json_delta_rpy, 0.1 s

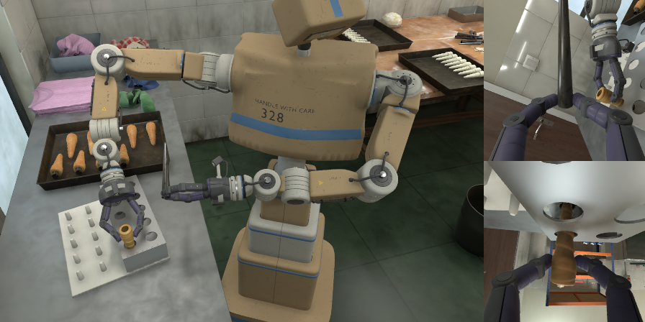R 498 -369 111, 69 51 -52, -60 80 -1, 25, tips 0 -21 145, 0 20 146. L 459 -251 247, 33 -94 -4, -47 -13 -87, 14, tips 0 17 146, 0 -14 146. Base. Camera 1025 70 863, -75 -19 -63, -24 97 0

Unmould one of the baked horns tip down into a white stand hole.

{"right": {"grip": 0.19, "thumb": {"thumb_x": 0.0, "thumb_y": -3.0, "thumb_z": 0.0}, "index": {"index_x": 0.0, "index_y": 4.0, "index_z": 1.0}}, "left": {"position": {"x": -0.2, "y": 1.0, "z": -6.2}, "rotation": {"roll": -2.1, "pitch": 4.7, "yaw": 1.5}, "grip": 0.00}}
